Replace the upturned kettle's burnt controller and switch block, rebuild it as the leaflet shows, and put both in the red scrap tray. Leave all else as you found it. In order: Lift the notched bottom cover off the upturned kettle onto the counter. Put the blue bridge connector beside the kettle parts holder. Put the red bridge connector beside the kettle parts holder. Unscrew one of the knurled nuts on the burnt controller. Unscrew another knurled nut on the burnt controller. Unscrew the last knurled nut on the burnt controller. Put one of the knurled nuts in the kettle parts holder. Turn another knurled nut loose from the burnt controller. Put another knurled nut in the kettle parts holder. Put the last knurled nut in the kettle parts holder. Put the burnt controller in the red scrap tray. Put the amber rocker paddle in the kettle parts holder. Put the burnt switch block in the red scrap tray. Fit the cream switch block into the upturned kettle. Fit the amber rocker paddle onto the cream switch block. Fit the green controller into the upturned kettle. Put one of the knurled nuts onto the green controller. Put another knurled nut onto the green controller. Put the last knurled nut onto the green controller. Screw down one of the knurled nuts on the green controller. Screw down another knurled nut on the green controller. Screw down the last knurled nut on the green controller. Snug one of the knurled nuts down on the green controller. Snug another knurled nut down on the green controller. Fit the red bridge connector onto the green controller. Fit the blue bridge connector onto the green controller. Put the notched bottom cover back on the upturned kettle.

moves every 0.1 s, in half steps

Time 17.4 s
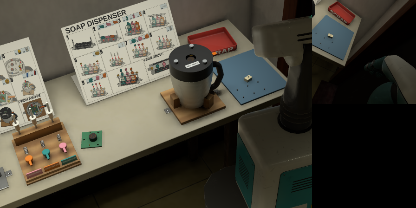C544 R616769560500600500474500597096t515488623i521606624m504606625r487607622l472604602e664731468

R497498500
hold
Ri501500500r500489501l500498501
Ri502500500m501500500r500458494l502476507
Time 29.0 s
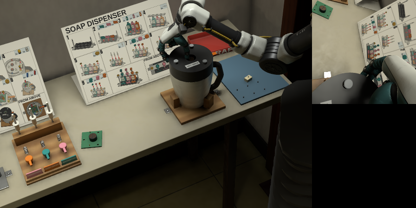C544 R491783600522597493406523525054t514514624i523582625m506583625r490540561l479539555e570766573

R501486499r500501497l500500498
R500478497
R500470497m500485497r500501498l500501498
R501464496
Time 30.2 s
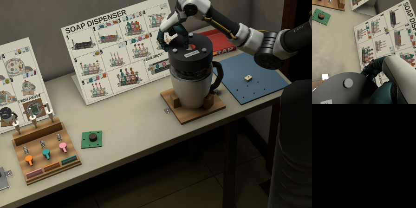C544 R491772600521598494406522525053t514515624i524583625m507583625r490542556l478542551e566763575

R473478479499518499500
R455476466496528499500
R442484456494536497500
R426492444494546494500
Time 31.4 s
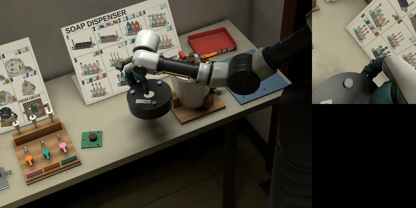C544 R458799576518597484438524575053t514515624i524583625m507583625r490542556l478542551e540755540

R490598490503502506500
R494586494500500506500
R497576494500500506500
R500564497500500506500
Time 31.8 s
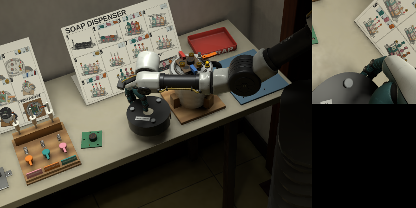C544 R456815574515597484438522575053t514515624i524583625m507583625r490542556l478542551e541756540

R501554499
R501542499
R501530499t502523496i499489499m499488498r500501500
R501516499t501508500i500496500m500496500
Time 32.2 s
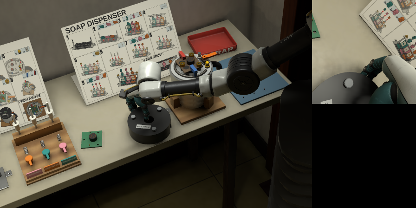C544 R456825574514598484437521575053t514514624i524582625m506583625r490542556l478542551e540755540

Rt500499500i500501500m500501500r500499500
Rt500498500i500504500m500504500r500499500
Rt500496500i500506500m500506500
Rt500490500i500509500m500509500r500499504l500498504
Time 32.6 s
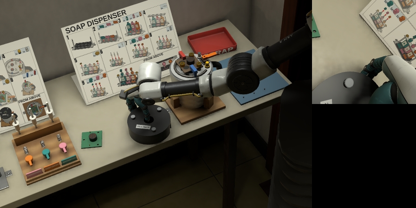C544 R456826574514598484437521575062t515511625i524587625m506587625r490542556l478542551e540754541

Rt500492500i500505500m500505500l500499503
Rt500495500i500500499m500500499r500499507l501498506
Rt501500500i500497500m500497500l501500503
Rr500499503l500500503
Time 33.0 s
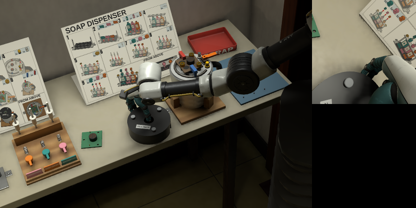C544 R456826574514598484437521575070t515504625i524589625m506589625r490540563l479540557e540754541

Rr500500502l500500502
Rr500500502
Rr500500502
Rl501500501
R503484497r500500501
R503466497
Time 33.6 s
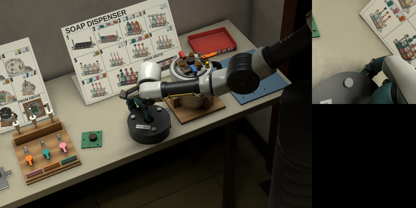C544 R456825574514598484438521575069t515505625i524589625m506589625r490540566l479540559e540755541

R504444499499498501500
R508428500499494501500
R520418506497488503500t500511500i500489500m500488500l500499501
R530410510496478507500i500488500
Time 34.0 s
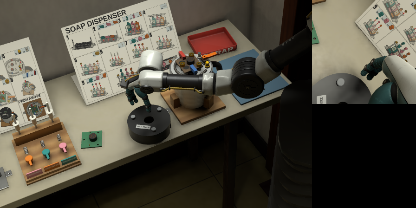C544 R458812575513598483434521572065t515507625i524587626m506586625r490540566l479539559e544759540

R541404513494468509500t500510500i500489500m500488500
R554400514494458511500t500510500i500488500m500488500
R564402515494450514500t500509500i500488500m500488500
R569410512497442517500t500510500i500494500m500495500
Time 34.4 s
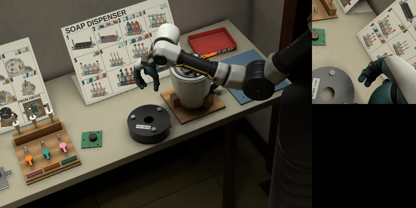C544 R467793578509598483416517551035t515520625i524570626m506569626r490540566l479539560e554767546

R572418512499438518500t500500499m500499500
R574428511503438517500t500507499i500495499m500495499r500500499l500501499
R576442511507438516500t500503500i500497500m500497500r500501500
R579458511510436513500t500508499i499496499m500497499r500500499
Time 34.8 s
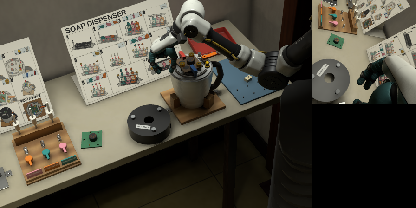C544 R482779581503599489401504511023t515527624i524565625m506564625r490540566l478539559e569770562

R579474511510440510500t500502500i500501500m500501500r500500501
R576486511511444506500l500500501
R571496511509452503500
R559504508507462501500
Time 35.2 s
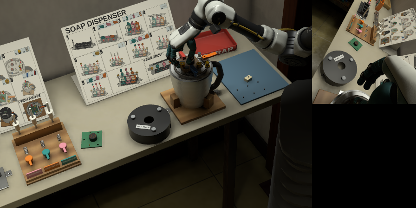C544 R497776584501600498404500473021t515529624i524565625m506565625r490540566l478539560e589765583

R545510505504472499500
R531514503501480499500
R516514501
R506508500500496500500
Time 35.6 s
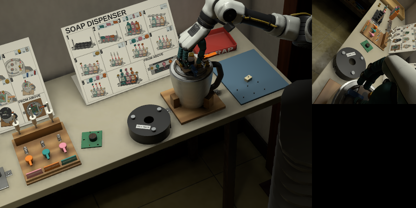C544 R504779585501600501409501459021t515529624i524566625m506565625r490540566l478539560e599759592

hold
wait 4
R499498499
hold
hold
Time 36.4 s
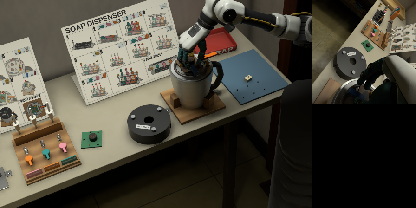C544 R504780586501600501409501458021t515529624i524566625m506565625r490540566l478539560e599759592

hold
R500510497500498500500
R499522496
R500526497
R500520497
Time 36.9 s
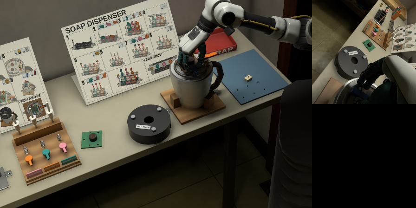C544 R504783586501600500409501457021t515529624i524566625m506565625r490540566l478539560e599761590

R500512497
R500506497t500504500i500496500m500496500
hold
Ri500496500m500496500
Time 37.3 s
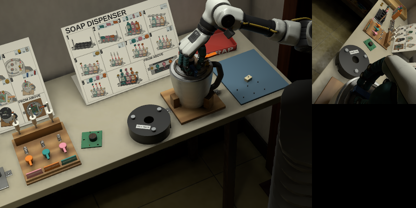C544 R504785586501600500410501457016t516532624i524563625m506562625r490540566l478539560e600762589

Rt499503500i500496500m500496500
Rt499503500i500496500m500496500
R499500499t500503500i500496500m500496500
Rt500499500i500495500m500501501
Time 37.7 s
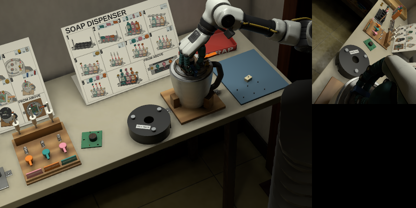C544 R504785586501600500410501457010t515534624i524559625m506559625r490540566l478539560e599762589

Rt500503499i500499500m499500500r500500499
Rt501510497i499497499m500497499r500500497l501500498
R501500499t501517494i498494497m500494497
Rt501517494i498493497r500500497l501500497
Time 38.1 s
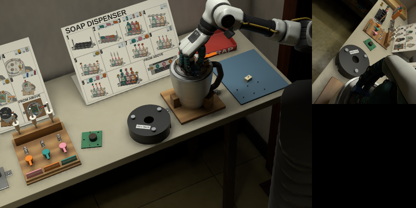C544 R504785586501600500410501457007t515536624i523558625m507558624r490540564l479540558e600762589

R500496497i499492497m499493497r500500497
R500492497i499492497r500500497l501500498
R500488497r500500497l501500498
R500482497r500500497l500500498
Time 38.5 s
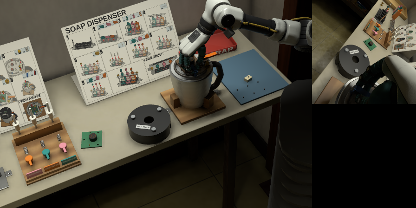C544 R504785586501600500409501458007t515536624i524558625m506558625r490540561l479540555e600762590

R500474497
R500472497t502515495r500501497l500500498
R500480497
Rl500501498
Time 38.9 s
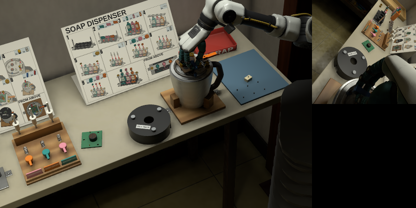C544 R504781586501600501409501457007t515536624i524558625m506558625r490541558l479540553e599760592

hold
Rr499501499l500501498
hold
R503492506501502499500
R507482518506508497500r500502499l500501499
R516474538508516494500
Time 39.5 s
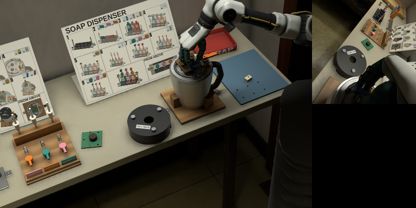C544 R505779588502600502409503460007t515536624i524558625m506558625r490542556l478541551e600758594

R524474555511522491500
R534480573516530490500
R540490587518536487500
R546510593517542486500
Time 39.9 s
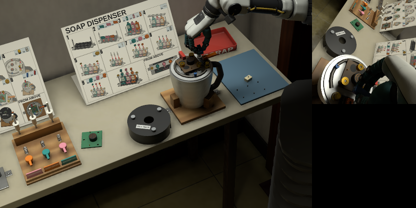C544 R512776603510599511403512479007t515536624i524558625m506558625r490543556l478542551e607744604

R547536592514544489500
R549564582508542494500
R548588568503538500500
R547600549499534504500
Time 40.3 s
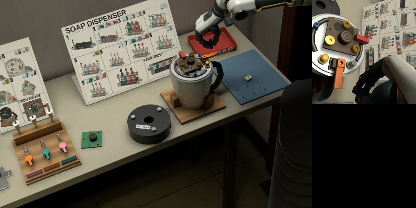C544 R522788620519598512402518509007t515536624i524558625m506558625r490543556l478542550e617731610

R545606537496528510500
R544604524493524513500
R541598513493520516500
R534588503494516517500
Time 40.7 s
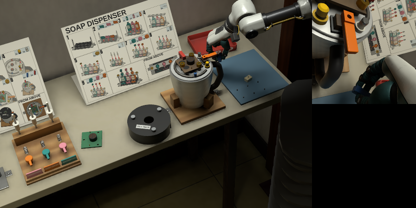C544 R531809626512599504404511526007t515536624i524558625m506558625r490543556l478542550e625738604

R528578497494514517500
R523568494494510514500
R516560493497508511500
R508550494
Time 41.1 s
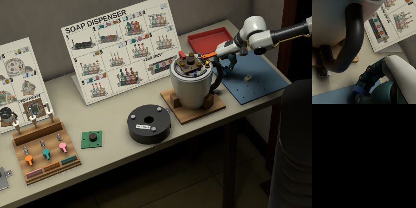C544 R535825625502600500406502533007t515536624i524558625m506558625r490543556l478542550e630749595

R501538496500502503500
R499524499
hold
Rt501508498i499496499m500496499
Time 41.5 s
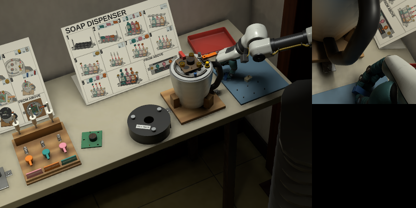C544 R535830625501600500406501534007t515536624i524557625m506558624r490543556l478542550e629754591

R501498499t500501500i500501500m500501500
Rt500498500i500503500m500502500
Rt500496500i500505500m500504500
R499496499t500495500i500505500m500504500
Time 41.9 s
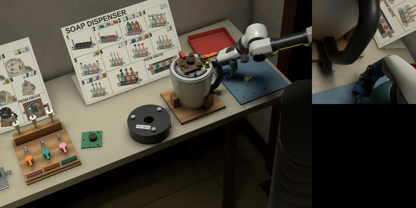C544 R536830625501600500406501534011t515534624i524560625m506561625r490543556l478542550e629754591

Rt500496500
hold
Rt500499500i500502500m500501500r500498503l501498504
Rt500499500m500501500r500497504l500499503
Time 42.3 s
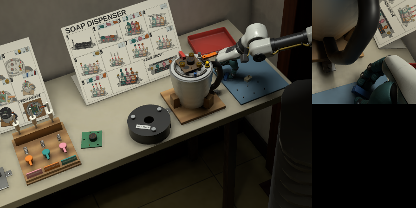C544 R536830625501600500406501534019t515530624i524564625m506564625r490543556l478541551e629754591

R499494499t500498500m500501500r500499505l501498506
R499476499r500499503l500499503
R499454499m500501500l500500502
R487432499503496497500r500500502l500500502
